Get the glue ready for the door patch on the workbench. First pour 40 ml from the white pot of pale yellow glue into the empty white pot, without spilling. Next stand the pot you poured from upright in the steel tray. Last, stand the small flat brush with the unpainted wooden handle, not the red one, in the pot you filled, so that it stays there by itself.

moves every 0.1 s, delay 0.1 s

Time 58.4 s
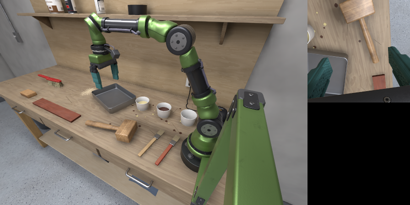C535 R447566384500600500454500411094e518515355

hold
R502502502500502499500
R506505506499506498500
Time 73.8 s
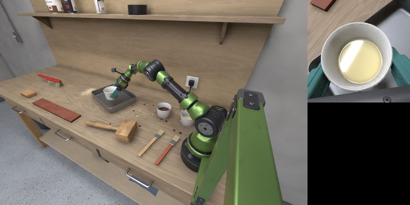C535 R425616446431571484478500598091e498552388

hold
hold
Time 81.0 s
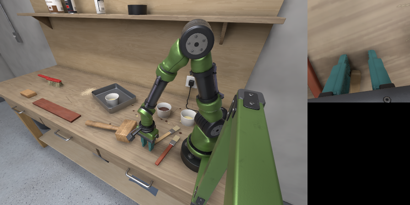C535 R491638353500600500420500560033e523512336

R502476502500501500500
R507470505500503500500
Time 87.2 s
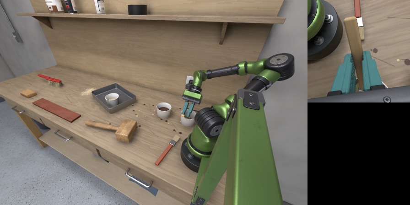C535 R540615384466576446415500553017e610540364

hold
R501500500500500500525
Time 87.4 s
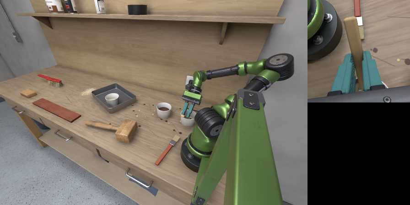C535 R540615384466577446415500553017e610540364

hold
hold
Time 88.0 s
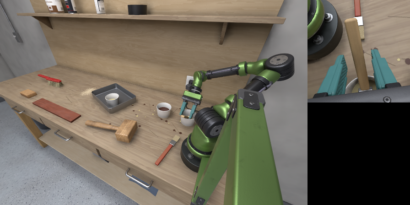C535 R540615384466577446415500553042e610540364

R502493505
R506486510
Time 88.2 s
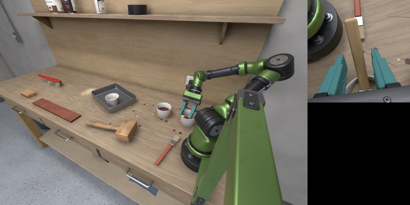C535 R540615384466577446415500553042e610540364

R512475518
R515466524
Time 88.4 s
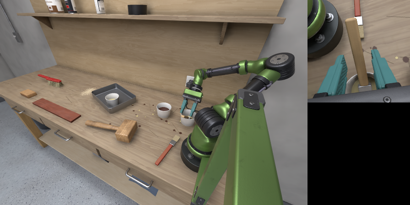C535 R542612386466577446415500553042e610539363

R513470521e495494499
R509480515
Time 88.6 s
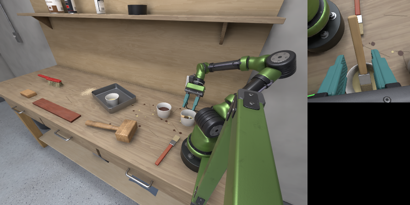C535 R545604391466577446415500553042e608536362

R505490508
hold
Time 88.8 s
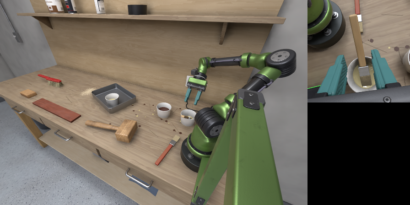C535 R547599395465577446415500553042e607535362

hold
hold
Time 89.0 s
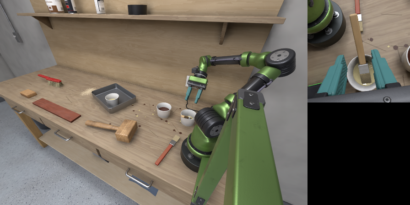C535 R548599395466577446415500553042e607535363

hold
hold
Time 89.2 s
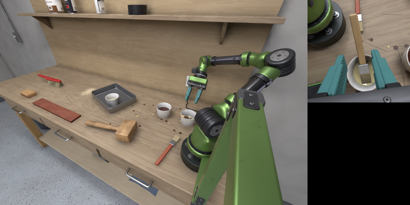C535 R548599395466577446415500553042e607535363

hold
hold
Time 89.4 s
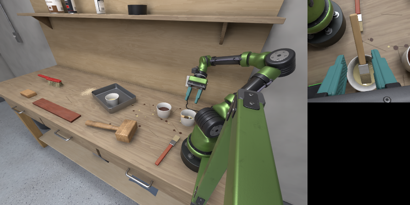C535 R548599395466577446415500553042e607535363

hold
R500499500
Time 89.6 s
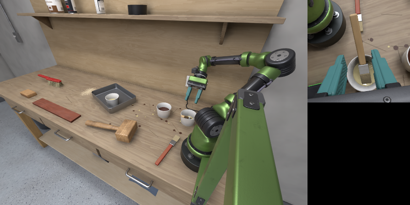C535 R548599395466577446415500553042e607535363

hold
R500500500
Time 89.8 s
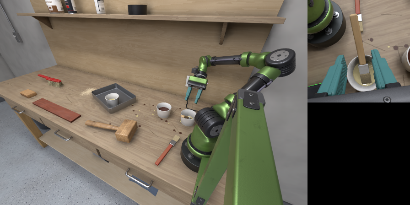C535 R548599395466577446415500553042e607535363

hold
hold
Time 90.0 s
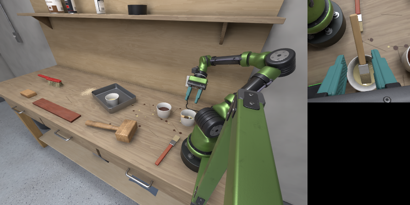C535 R548598395466577446415500553042e607535363

hold
hold
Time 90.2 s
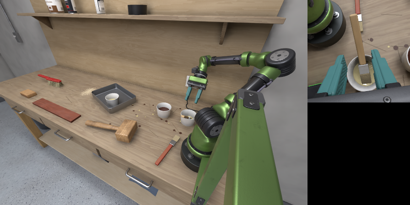C535 R548599395466577446415500553042e607535363

hold
hold
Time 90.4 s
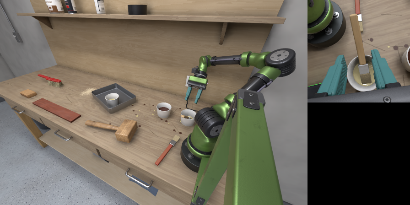C535 R548599395466577446415500553042e607535363

done
